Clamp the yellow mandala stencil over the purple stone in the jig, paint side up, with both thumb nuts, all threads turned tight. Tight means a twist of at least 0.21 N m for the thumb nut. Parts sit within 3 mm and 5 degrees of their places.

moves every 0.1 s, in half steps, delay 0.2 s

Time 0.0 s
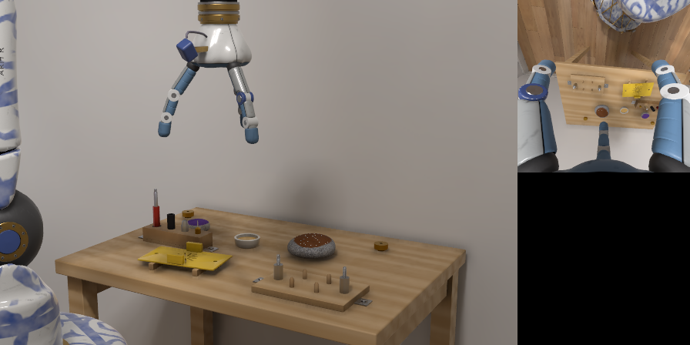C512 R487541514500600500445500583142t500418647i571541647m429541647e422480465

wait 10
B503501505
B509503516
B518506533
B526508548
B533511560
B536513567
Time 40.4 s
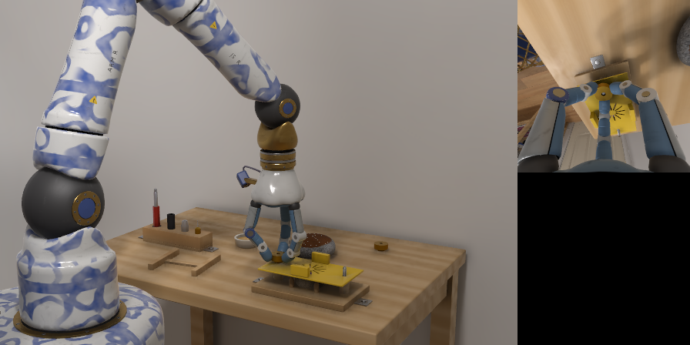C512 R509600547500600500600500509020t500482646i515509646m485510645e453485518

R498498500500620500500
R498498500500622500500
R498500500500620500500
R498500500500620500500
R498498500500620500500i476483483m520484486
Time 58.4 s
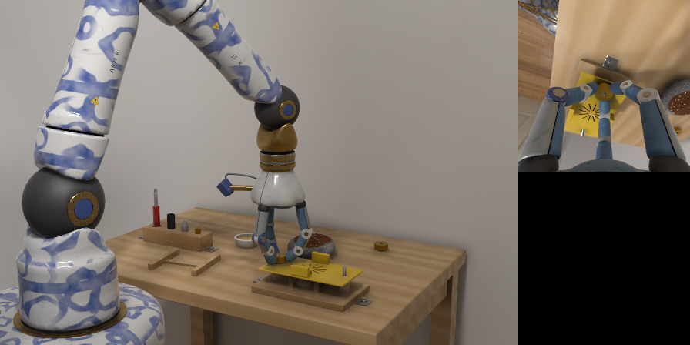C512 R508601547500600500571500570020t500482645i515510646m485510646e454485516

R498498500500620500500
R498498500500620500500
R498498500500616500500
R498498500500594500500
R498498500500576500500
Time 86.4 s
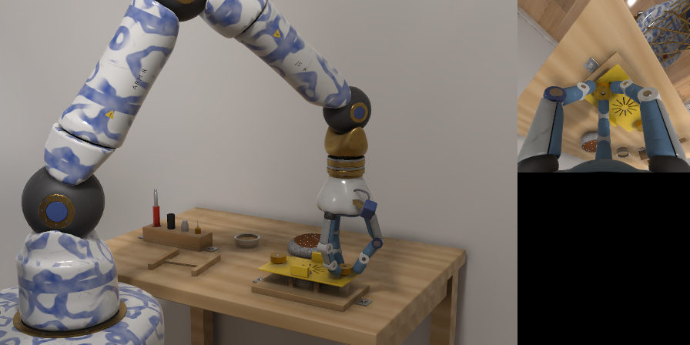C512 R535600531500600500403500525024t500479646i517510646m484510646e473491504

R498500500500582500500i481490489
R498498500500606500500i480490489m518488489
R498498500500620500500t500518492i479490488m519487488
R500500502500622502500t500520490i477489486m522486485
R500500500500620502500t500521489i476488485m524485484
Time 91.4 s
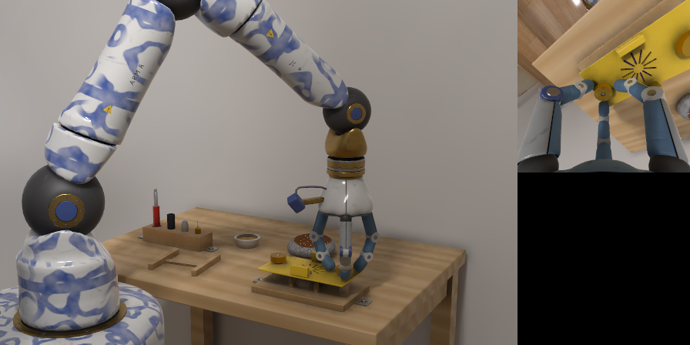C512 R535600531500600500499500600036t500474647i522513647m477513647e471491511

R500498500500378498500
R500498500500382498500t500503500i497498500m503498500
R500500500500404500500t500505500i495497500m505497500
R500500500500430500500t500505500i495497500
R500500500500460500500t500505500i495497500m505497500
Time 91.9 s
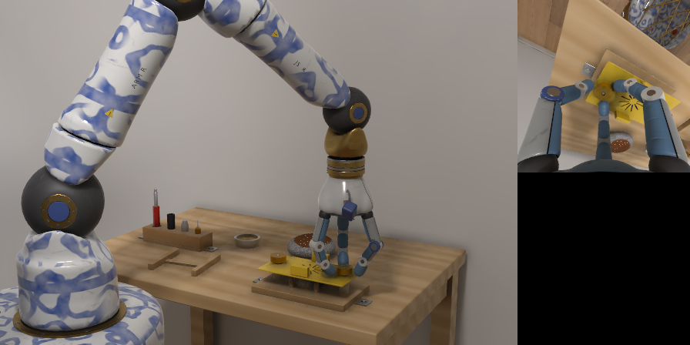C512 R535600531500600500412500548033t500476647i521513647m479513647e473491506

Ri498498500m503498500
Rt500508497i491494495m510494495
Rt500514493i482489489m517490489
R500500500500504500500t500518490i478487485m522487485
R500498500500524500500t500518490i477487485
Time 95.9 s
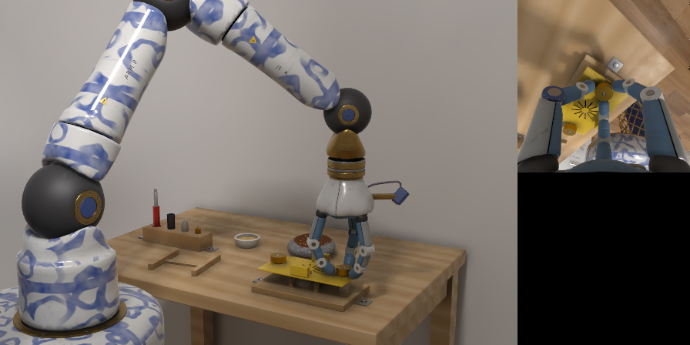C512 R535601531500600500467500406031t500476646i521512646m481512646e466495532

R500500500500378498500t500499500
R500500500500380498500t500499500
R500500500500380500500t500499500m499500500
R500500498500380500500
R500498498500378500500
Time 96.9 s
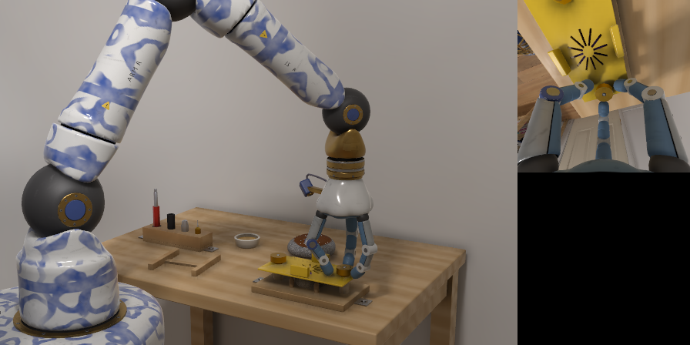C512 R535601530500600500596500527035t500474646i522513647m478513646e469491517

R500500500500382500500
R500500500500380498500
R500500500500380498500
R500500500500378500500
R500500500498378500500
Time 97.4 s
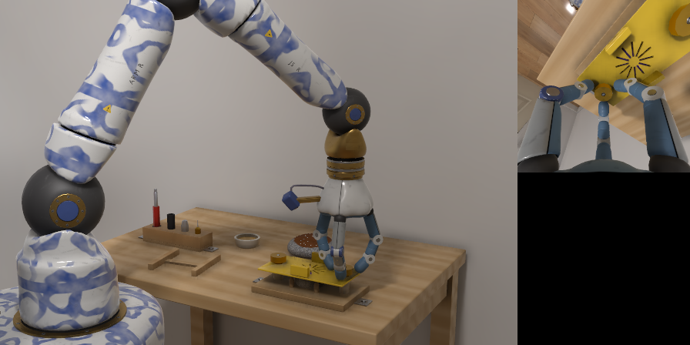C512 R535601530501600500521500598035t500474646i522513647m478513646e471491512

R500500500500378500500
R500500500500380500500
R500498500500384500500t500502500i498499500m501499500
R500498500500406498500t500504500i496498500m506497500
R500500500500432498500t500504500m508496500
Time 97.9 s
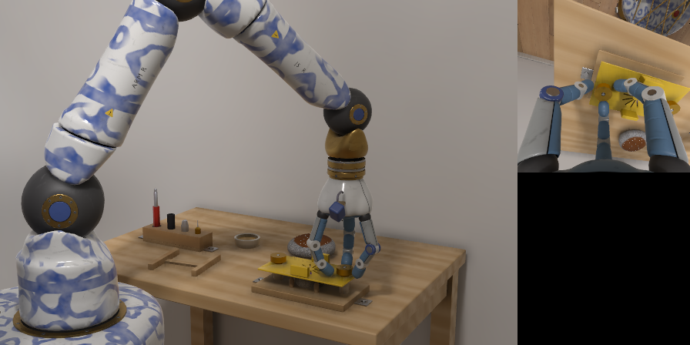C512 R535601530500600500422500563035t500474646i522513647m478513646e473491506

R500500500500462500500t500504500i496498500m503498500
Rt500504500i496498500m504498500
R500500500500498500500t500505500i496498500m499501500
Rt500503499i496497498m505497498
R498500500500504500500t500508496i489493494m513493494
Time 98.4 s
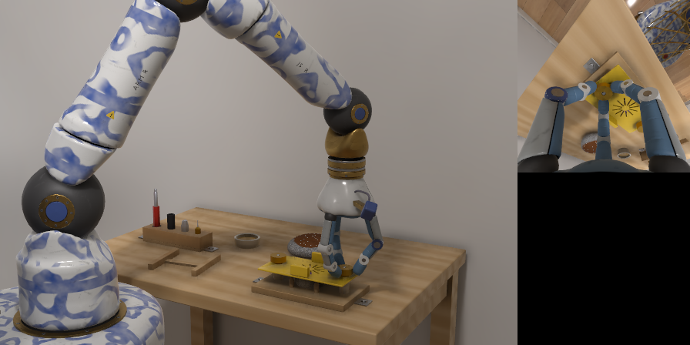C512 R535601531500600500403500525025t500479647i518510647m483510647e474491504

R498500500500524500500t500513493i482490489m519489489
R500500498500550500500t500514492m519490489
R500500498500582500500t500514493m517490490
R500498498500604500500t500514493i482490489m519490489
R498498498500616502500t500516492i479489487m521489487
R498498498500620502500t500518491i477487486m524487485
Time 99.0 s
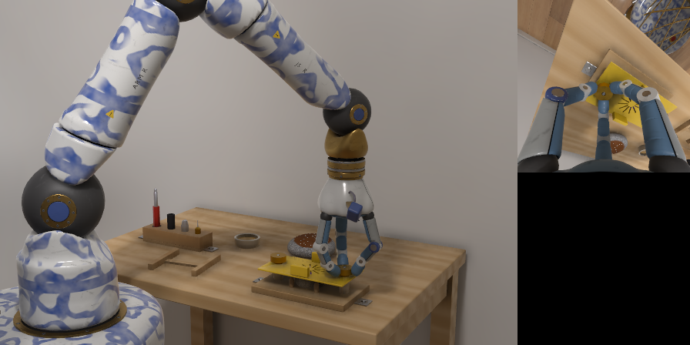C512 R535601531500600500417500556021t500481646i516509646m484508646e473491506

R498498498500620500500t500519490i476487484m525487483
R498498498500620500500
R498498498500620500500
R498498498500620500500
R498498498500620500500
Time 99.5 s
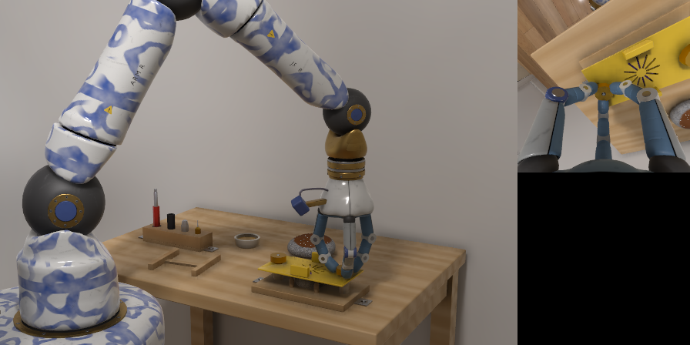C512 R535601530500600500508500600020t500482645i515510646m484508646e471491511

R498500498500618502500
R498498500502620502500
R498498500500622500500
R496500501500618500500
R498500500500620500500
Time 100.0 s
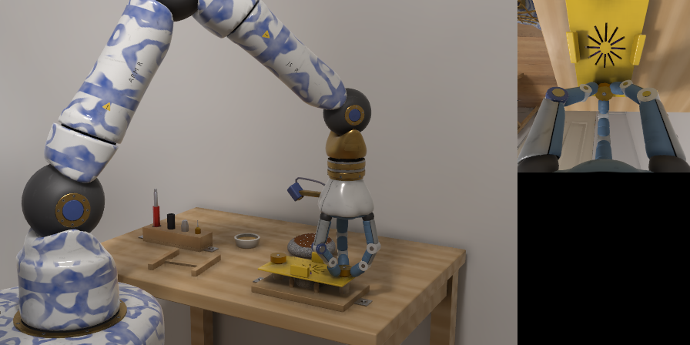C512 R535601530500600500592500540020t500482645i516510646m485509646e470491516

R498498500500620500500
R498498500500616502500
R498500500500596500500
R498498500500574500500
R500498500500564500500t500515492i477489486m521488487
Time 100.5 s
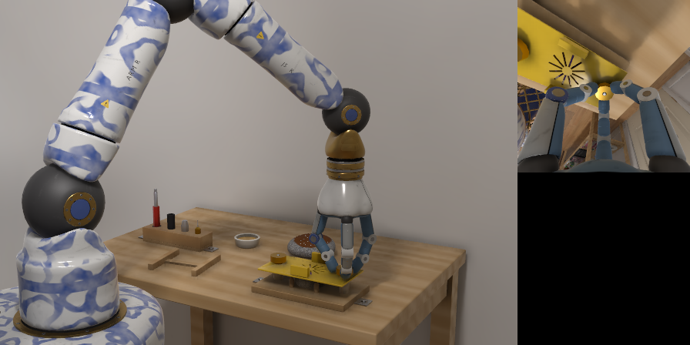C512 R534601530500600499579500439020t500482645i517509646m485509645e468492522

R500500502500562500500t500516492i475488485m521486486
R500498502500562500500t500515493i476489486m520487488
R500498500500562500500t500517491i474489484m521486486
R500500500500562500500t500518491i472489483m521484485
R500500500500560500500i471492484m520482485
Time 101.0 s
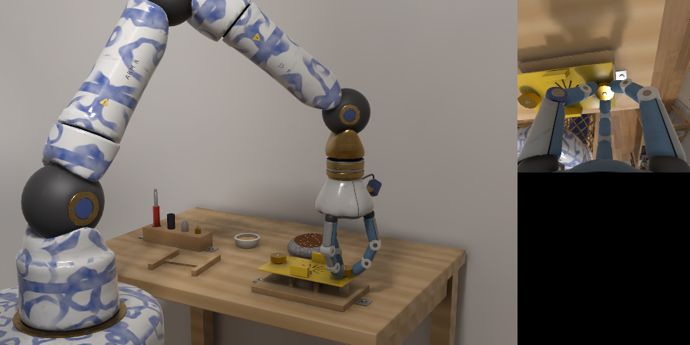C512 R534601530500600499529500404021t500482645i518508646m487511645e467493526

R500498500500560500500t500516492i473496486m516481487
R500498500500562500500t500517491i470497484m518478485
R500498500500562500500i469497484m517477485
R498498500500558500500i469498484
R498498500500546500500i469500484m517475484
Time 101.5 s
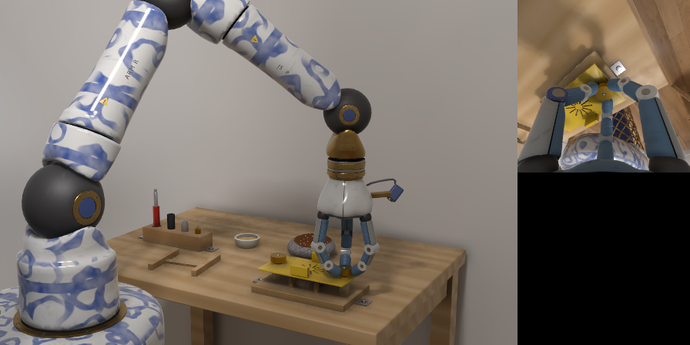C512 R535601531500600500474500403020t500482645i519504645m489514645e466495531

R498498500500530500500
R498498498500524500500t501517491i468502484m515473484
R500500500500494500500
Rt501517491i468504484m514471484
R498498500
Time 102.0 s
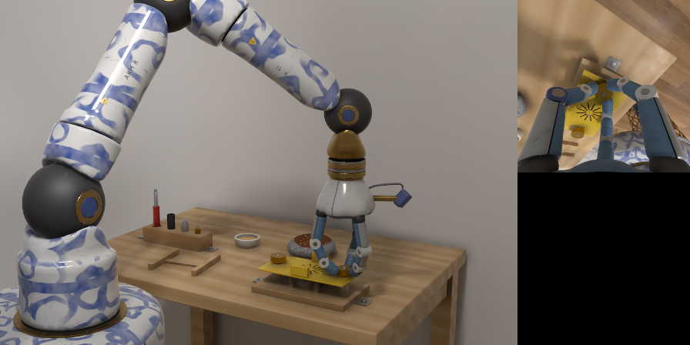C512 R535601531500600500442500419020t500482645i518503645m489514645e466496533

Rt501517491i468504484m515471483
hold
R500500500500500500500t501517491i468505484m515470483
Rt501517491
Rt501517491m515469482
Rt501517491
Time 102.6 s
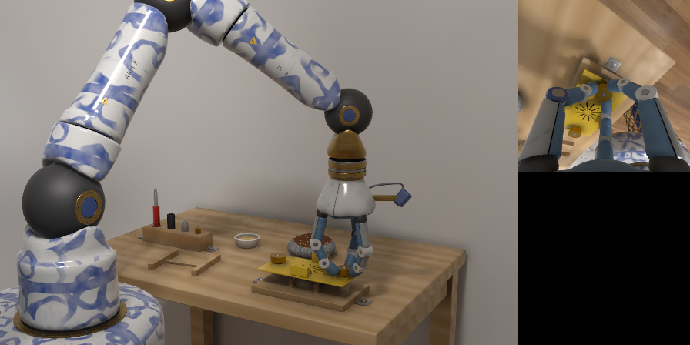C512 R535601530500600500448500415020t500482645i517504645m487513645e466496533

R500500500500500500500t501518491
Rt501518491
Rt501517491
Rt501517491
Rt501514493i474502488m515476486
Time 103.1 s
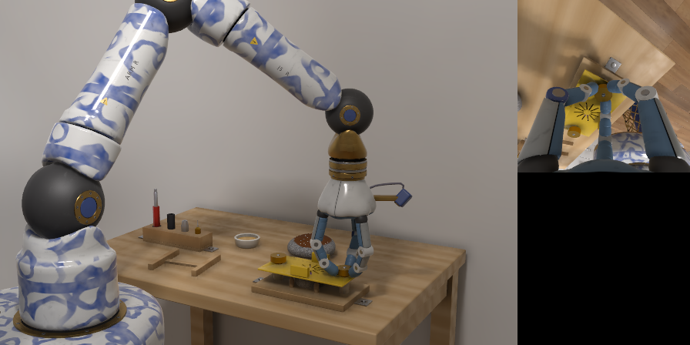C512 R535601530499600500449499414020t500482645i516505645m486512646e466496533

Rt500506497i490501496m507492496
Rt500499500i501500500m500501500
Rt500499500i501501500m499500500
Rt500498500i501502500m498500500
Rt500498500i501503500m497500500
Rt500495500i504505500m494501500
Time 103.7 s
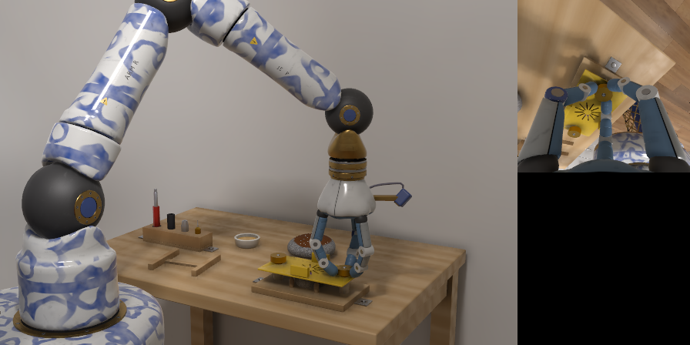C512 R535601530499600500449500414023t500481645i519504645m485514646e466496533

Rt500492501i506508501m492502500
Ri505507501m493501500
hold
R500498500
R498490500i501501500
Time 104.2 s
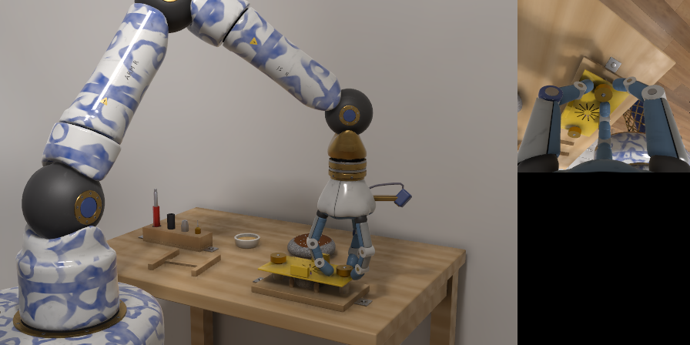C512 R535601530499600500448500414038t500473646i524512646m477515646e466496533

R496476501500502500500
R494454499
R490436498i500501500
R475422494
R460418488
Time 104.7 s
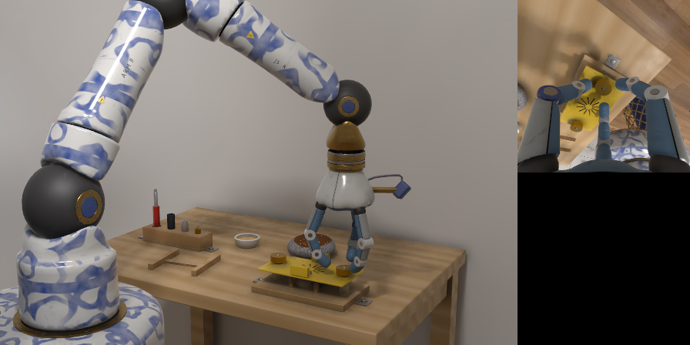C512 R534596530499600500447500415041t500472646i525514646m475515646e464494531

R451426483
R447436482
R457456486
R470472490
hold
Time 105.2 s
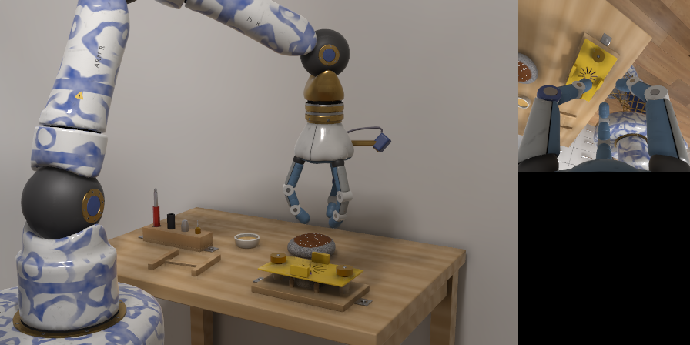C512 R524577527500600500447500415041t500472646i525515646m475515646e449484518

R494496499
hold
R500500500
hold
hold
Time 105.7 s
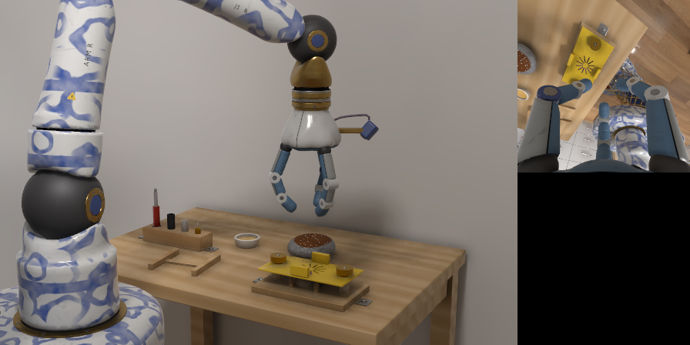C512 R520573526499600500447500415041t500472646i525515646m475515646e446483512

hold
hold
hold
hold
hold
